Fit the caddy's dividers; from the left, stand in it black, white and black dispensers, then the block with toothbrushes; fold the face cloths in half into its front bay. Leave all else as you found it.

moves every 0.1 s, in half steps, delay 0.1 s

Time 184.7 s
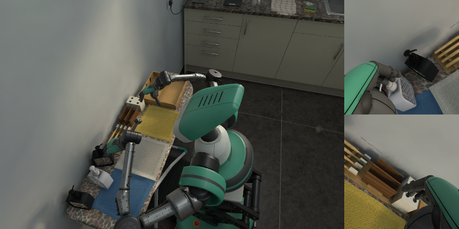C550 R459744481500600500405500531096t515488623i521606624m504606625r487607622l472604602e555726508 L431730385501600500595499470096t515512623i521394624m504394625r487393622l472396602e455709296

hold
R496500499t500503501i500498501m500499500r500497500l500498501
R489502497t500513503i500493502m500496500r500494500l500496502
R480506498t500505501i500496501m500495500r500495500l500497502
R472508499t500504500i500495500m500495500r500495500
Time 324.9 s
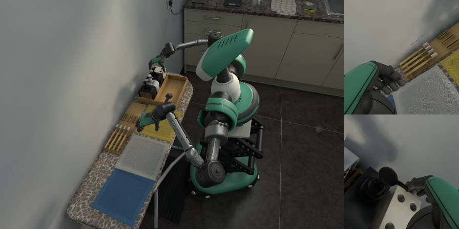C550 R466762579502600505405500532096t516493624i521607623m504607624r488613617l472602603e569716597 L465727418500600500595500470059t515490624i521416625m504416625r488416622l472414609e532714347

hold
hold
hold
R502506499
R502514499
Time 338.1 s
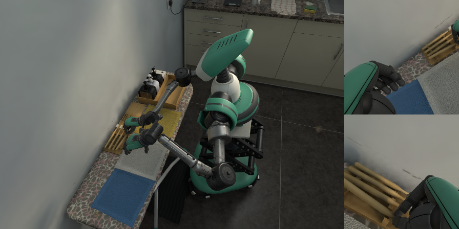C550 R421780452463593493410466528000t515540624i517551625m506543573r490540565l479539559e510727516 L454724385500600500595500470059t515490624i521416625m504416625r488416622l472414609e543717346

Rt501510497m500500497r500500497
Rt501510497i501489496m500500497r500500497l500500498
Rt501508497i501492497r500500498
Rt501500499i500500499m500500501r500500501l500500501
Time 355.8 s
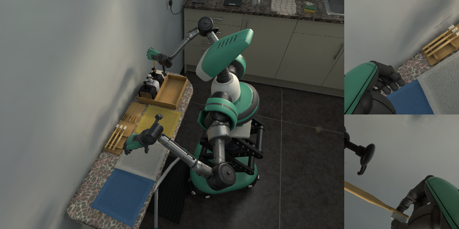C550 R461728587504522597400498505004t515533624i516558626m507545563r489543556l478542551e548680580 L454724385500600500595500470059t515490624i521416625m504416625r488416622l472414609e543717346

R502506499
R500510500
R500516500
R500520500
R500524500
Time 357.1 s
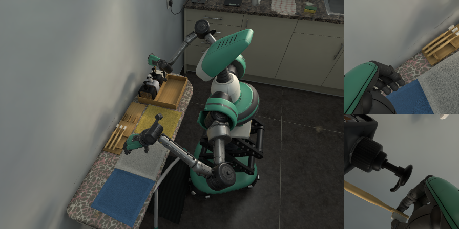C550 R461740587505522597400498505004t515533624i516558625m507545563r489543556l478542551e543685580 L454724385500600500595500470059t515490624i521416625m504416625r488416622l472414609e543717346

R502502499
hold
hold
Rt501508498i501491497
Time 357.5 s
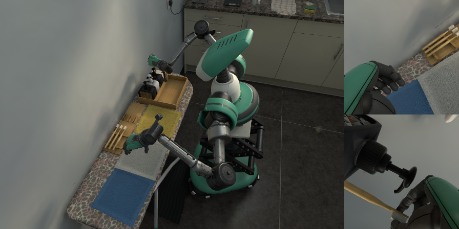C550 R462740586505522597400499505004t515533624i516558625m507545563r489543556l478542551e543685580 L454724385500600500595500470059t515490624i521416625m504416625r488416622l472414609e543717346

Rt500503499i500497499
Rt500499500i500501500
Rt500499500i500501500
Rt500498500i500502500
R500500500t500498500i500502500
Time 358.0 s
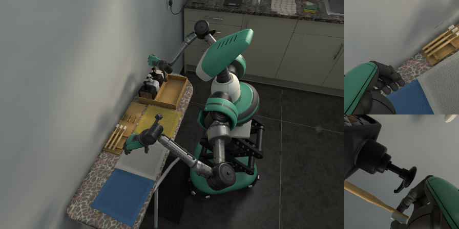C550 R462740586505522597400499505007t515531624i516560625m507545563r489543556l478542551e543685580 L454724385500600500595500470059t515490624i521416625m504416625r488416622l472414609e543717346

Rt500494500i499507500m500500502r500499501l500499501
Rt500495500i499507500m500501504r500499502l500500503
Rt500497500m500499505r500498506l501498505
Rm499498507r500499504l501499503
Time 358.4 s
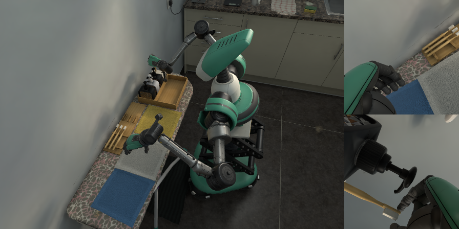C550 R461741586505522597400499505016t515526624i515566625m507546565r490542557l478541553e543685580 L454724385500600500595500470059t515490624i521416625m504416625r488416622l472414609e543717346

Ri500501500m499498506r501497504l501498505
Rm499501503r501498504
Rm500500502
Rm500500502r500500502l500500502
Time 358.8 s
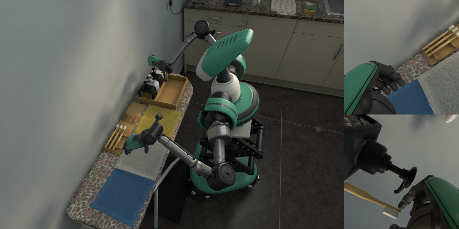C550 R461741586505522597400499505016t515526624i515568625m506544571r490539563l479539558e543685580 L454724385500600500595500470059t515490624i521416625m504416625r488416622l472414609e543717346

Rm500499503r499501501
Rm500500502r499501501
Rr500501501
R500496500
R502482493
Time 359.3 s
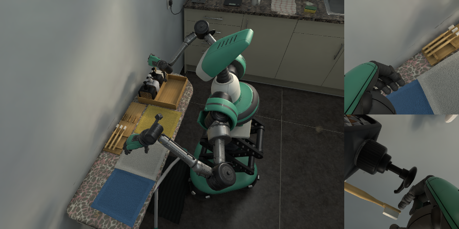C550 R461741586505522597400499505016t515526624i515569625m506543574r490540565l478539560e543685580 L454724385500600500595500470059t515490624i521416625m504416625r488416622l472414609e543717346

R505466484t500501500i500499500
R511456469498500501500t500501500
R514452453494500502500t500502500i500498500
R520458434491500503500t500504499i500496499l501500499
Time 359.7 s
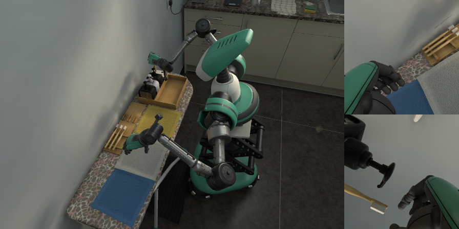C550 R463732580504524597400498505014t515527624i515568625m506543574r490540566l478539560e545681579 L454724385500600500595500470059t515490624i521416625m504416625r488416622l472414609e543717346

R524464420487500504500t500501500i500498500l501500500
R526470413485500505500t500502500i500497500
R528472413483500506500t501505499i501494499m500500498r500500498l500500498
R522478415483498506500t500502500i500498500m500500501r500500501l499500500
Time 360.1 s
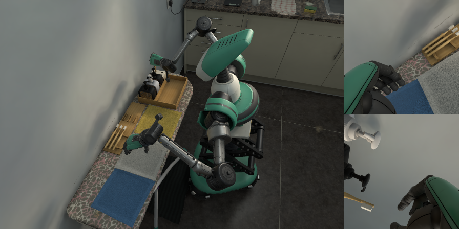C550 R467727565503532595400495504011t515529624i515565625m506543574r490540566l479539560e544678576 L454724385500600500595500470059t515490624i521416625m504416625r488416622l472414609e543717346

R515484419481498506500t500502499i500497499m500501500r499500500l499500500
R501492426475500506500t499498501i499501501m500500501r500500501l500500501
R489496434467500509500t500501500i500499500
R480500439464498512500t500505499i500495499m500500498r500500498l501500499
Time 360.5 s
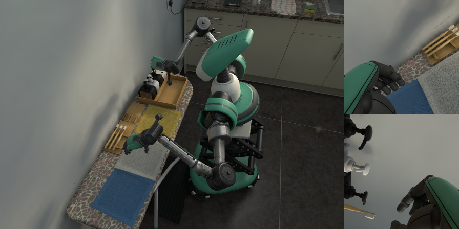C550 R469724547499550586401490505008t515530624i515563625m506544574r490540566l478539559e540676571 L454724385500600500595500470059t515490624i521416625m504416625r488416622l472414609e543717346

R477504444464498512500t500500501i500501500m500500501r500500501l501500500
R475504445466496511500t500498501m500500501r500500501
R475506445466496511500l500500501
R475506445466498511500
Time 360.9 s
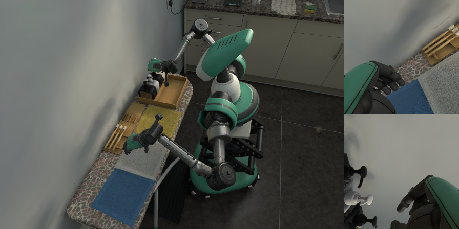C550 R464726536493568573402484506007t515531624i516563625m506544574r490540566l479539559e537678570 L454724385500600500595500470059t515490624i521416625m504416625r488416622l472414609e543717346

R475506445464498512500
R475506445464496512500
R476506447464496512500
R476506447466498511500
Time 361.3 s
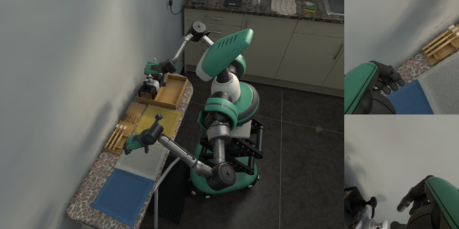C550 R458728523486583554403478509008t515530625i516563625m506544575r490540566l479539560e533681568 L454724385500600500595500470059t515490624i521416625m504416625r488416622l472414609e543717346

R474508446466498511500
R474512446466496511500
R472514446465496514500
R469520443468498513500
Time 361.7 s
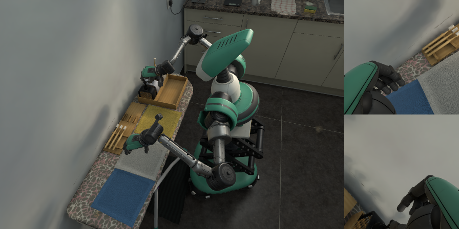C550 R452730511478592532405473514008t515530625i516563625m506544575r490540566l479539560e530685567 L454724385500600500595500470059t515490624i521416625m504416625r488416622l472414609e543717346

R463530439472498509500
R458540436475498508500
R455546435475498508500
R453548435476498510500
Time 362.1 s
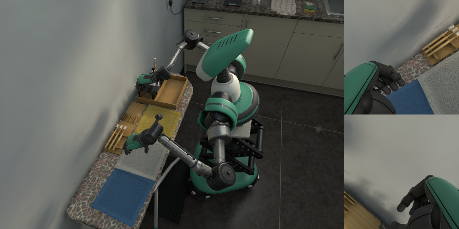C550 R444737497472595513407470519008t515530625i516563625m506544575r490540566l479539560e524691563 L454724385500600500595500470059t515490624i521416625m504416625r488416622l472414609e543717346

R451550436478498509500
R451550436478498509500
R453550435475498508500
R453550435475498508500
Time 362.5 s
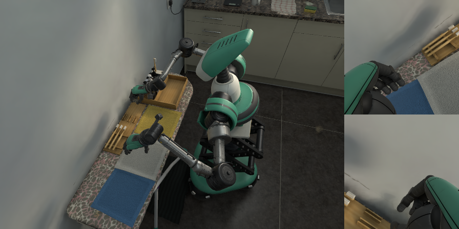C550 R434748483466594497408468523008t515530625i516563625m506544575r490540566l479539560e516700554 L454724385500600500595500470059t515490624i521416625m504416625r488416622l472414609e543717346

R453550435478498509500
R452552438478498509500
R455556441478498509500
R460560450485498507500
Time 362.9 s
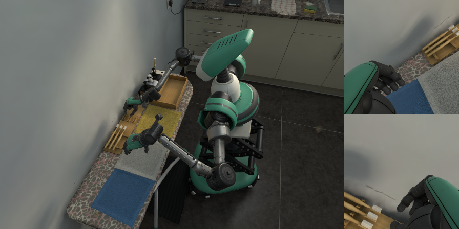C550 R423758469461590481410467527008t515530625i516563625m506544575r490540566l479539560e511710544 L454724385500600500595500470059t515490624i521416625m504416625r488416622l472414609e543717346

R465560459e491564446
R474550471e498568456
R483540480e502558468
R491522490
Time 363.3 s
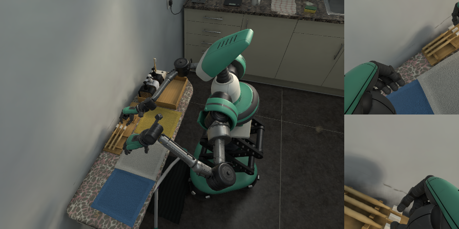C550 R416771461460589477410467528008t515530625i516563625m506544575r490540566l479539560e510725533 L454724385500600500595500470059t515490624i521416625m504416625r488416622l472414609e543717346

hold
hold
hold
hold
R501504502
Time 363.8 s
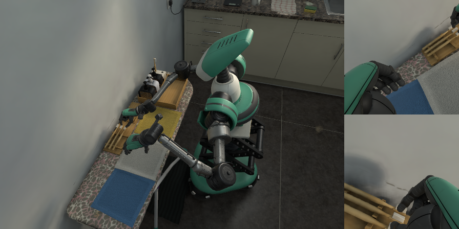C550 R416772460459588477410466528008t515530625i516563625m506544575r490540566l479539560e510726532 L454724385500600500595500470059t515490624i521416625m504416625r488416622l472414609e543717346

R501508502
R501514502
R501518502
R501520504
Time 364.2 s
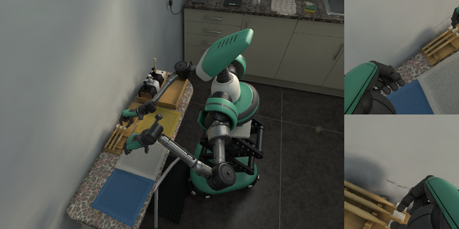C550 R416774461459588477410466528008t515530625i516563625m506544575r490540566l479539560e510727532 L454724385500600500595500470059t515490624i521416625m504416625r488416622l472414609e543717346

R501522504
R501522502
R502520499
R500516500
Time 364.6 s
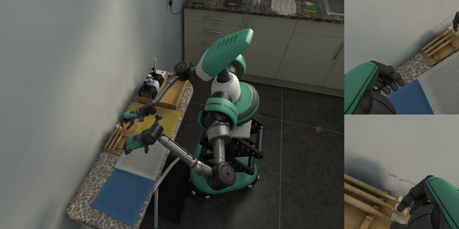C550 R416779461459588477410466528008t515530625i516563625m506544575r490540566l479539560e510729531 L454724385500600500595500470059t515490624i521416625m504416625r488416622l472414609e543717346

R501510502
R500504500
hold
R500500500
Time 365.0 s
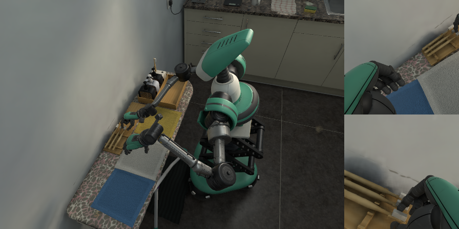C550 R416781461459588477410466528008t515530625i516563625m506544575r490540566l479539560e511730531 L454724385500600500595500470059t515490624i521416625m504416625r488416622l472414609e543717346

hold
hold
hold
Rt500506500i500496500
hold
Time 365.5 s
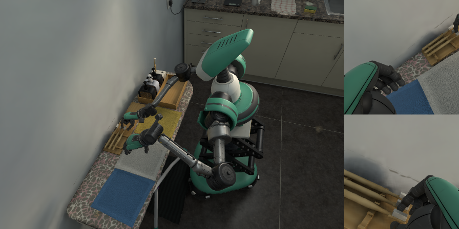C550 R416781461459588477410466528008t515530625i516563625m506544575r490540566l479539560e511730531 L454724385500600500595500470059t515490624i521416625m504416625r488416622l472414609e543717346

R500500500t500506500i500495500
Rt500505500i501495500
Rt500505500i501495500
Rt500502499i500498499
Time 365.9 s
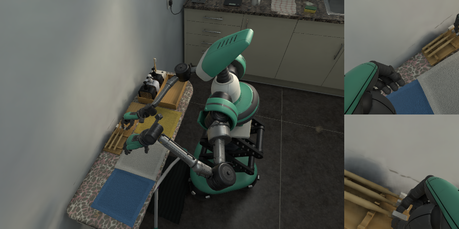C550 R416781461459588477410466528000t515536625i516559626m506544575r490540566l479539560e511730531 L454724385500600500595500470059t515490624i521416625m504416625r488416622l472414609e543717346

Rt500506498i500495498m500500499r500500499l500500499
Rt501510496i502491496m500500497r500500497l500500497
Rt501512496i502489496l501500497
Rm500500497r500500497
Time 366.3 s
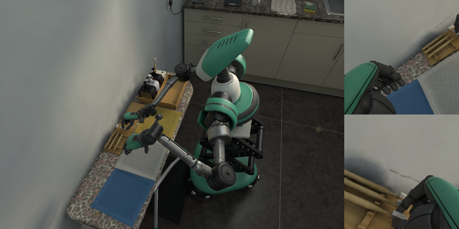C550 R416781461459588477410466528000t515538624i516557625m506544573r490540564l478539558e511730531 L454724385500600500595500470059t515490624i521416625m504416625r488416622l472414609e543717346

Ri501489496m500500497r500500497l501501497
Rm500500497
Rm500500497r500500497
Rm500500497r500500497l500500498
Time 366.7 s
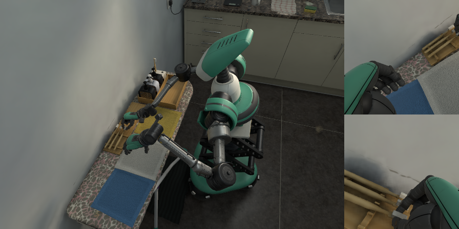C550 R416781461459588477410466528000t515538624i516557625m506544569r490540561l479540555e511730531 L454724385500600500595500470059t515490624i521416625m504416625r488416622l472414609e543717346

hold
Rm500500497r500501497l500500498
hold
R500496500m500500497l500501498
R500490500m500500497r499501499
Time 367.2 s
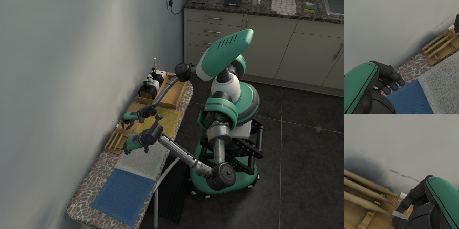C550 R416781461459588477410466528000t515538624i516557625m507544565r491541557l479540552e511730531 L454724385500600500595500470059t515490624i521416625m504416625r488416622l472414609e543717346

R502484499
R504478501
R504474501m500501499r500502499l500501500
R506472498
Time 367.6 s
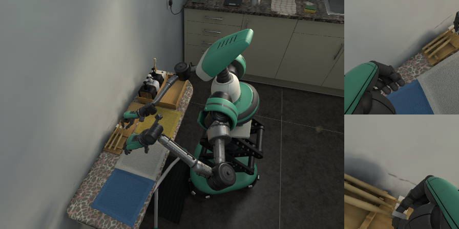C550 R417777461459588477410466528000t515538624i516557625m507544563r490542556l478541551e510728532 L454724385500600500595500470059t515490624i521416625m504416625r488416622l472414609e543717346

R508472497
R508470497
R508470499
R508474497
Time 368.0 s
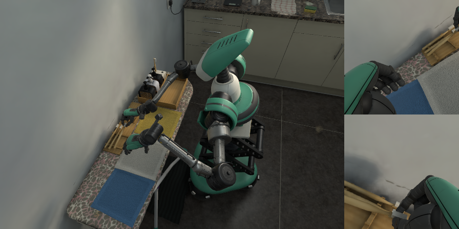C550 R418772461459588477410466528000t515538624i516557625m507545562r490543556l478542551e510726533 L454724385500600500595500470059t515490624i521416625m504416625r488416622l472414609e543717346

R506478498
R506482498
R504488499
hold
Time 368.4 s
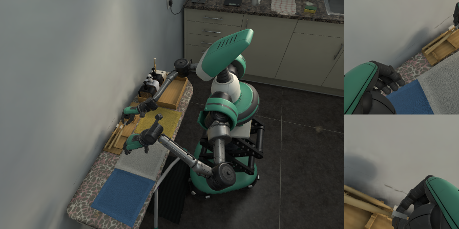C550 R419767461459588477410466528000t515538624i516557625m507545562r490543556l478542551e510724534 L454724385500600500595500470059t515490624i521416625m504416625r488416622l472414609e543717346

hold
hold
R508486506506502498500
R516472511511502496500
R527456517519502494500
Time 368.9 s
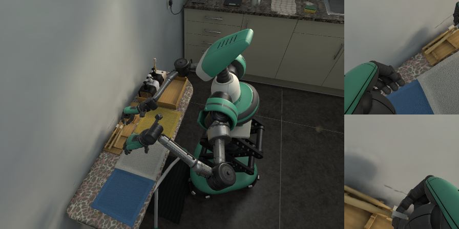C550 R420767461460589478410466528000t515538624i516557625m507545562r490543556l478542551e510723535 L454724385500600500595500470059t515490624i521416625m504416625r488416622l472414609e543717346

R533448523524502490500
R538440525530504488500
R539436529532504487500
R541434529532504487500
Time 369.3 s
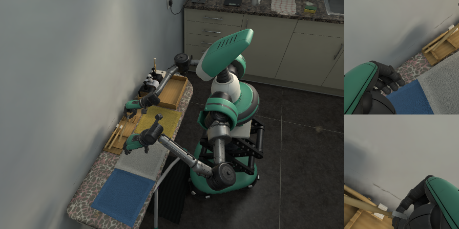C550 R426756466465593494409467524000t515538624i516557625m507545562r490543556l478542551e510714537 L454724385500600500595500470059t515490624i521416625m504416625r488416622l472414609e543717346

R542436532534504487500t503511496e504452501
R543442534534504487500e504460499
R543450541534504487500
R543458547534504487500
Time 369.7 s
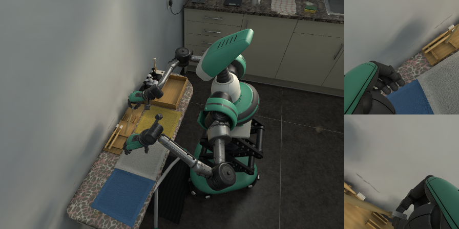C550 R435744473473595516407470520000t516538624i516557625m507545562r490543556l478542551e510704537 L454724385500600500595500470059t515490624i521416625m504416625r488416622l472414609e543717346

R545462553534504489500
R546466556534504489500
R544470557532506487500
R544472557532506487500
